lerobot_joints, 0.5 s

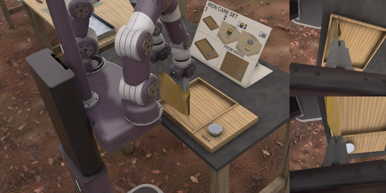R joints -22 6 39 114 -1 20 109, 322 -87 1037, 1 0 -100, 100 6 1, 2. L joints -23 8 35 117 0 19 -63, 320 74 1038, 1 0 -100, 100 6 1, 2. Torso joints 833. Base. Camera -371 -1013 1993, 37 67 -64, 81 -57 -14
{"right_j1.pos": -22.3, "right_j2.pos": 5.9, "right_j3.pos": 39.1, "right_j4.pos": 114.4, "right_j5.pos": -0.7, "right_j6.pos": 20.2, "right_j7.pos": 109.5, "right_grip.pos": 3, "left_j1.pos": -23.1, "left_j2.pos": 8.2, "left_j3.pos": 35.1, "left_j4.pos": 117.2, "left_j5.pos": -0.1, "left_j6.pos": 18.8, "left_j7.pos": -63.3, "left_grip.pos": 3, "t1.pos": 833.1, "forward.pos": 0.0, "left.pos": 0.0, "turn_left.pos": 0.0}

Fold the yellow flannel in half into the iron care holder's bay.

{"right_j1.pos": -22.0, "right_j2.pos": 5.8, "right_j3.pos": 39.2, "right_j4.pos": 114.6, "right_j5.pos": -0.8, "right_j6.pos": 20.1, "right_j7.pos": 109.3, "right_grip.pos": 0, "left_j1.pos": -23.4, "left_j2.pos": 8.2, "left_j3.pos": 35.1, "left_j4.pos": 117.1, "left_j5.pos": -0.1, "left_j6.pos": 18.9, "left_j7.pos": -63.0, "left_grip.pos": 0, "t1.pos": 833.1, "forward.pos": -5.2, "left.pos": -16.7, "turn_left.pos": -1.7}
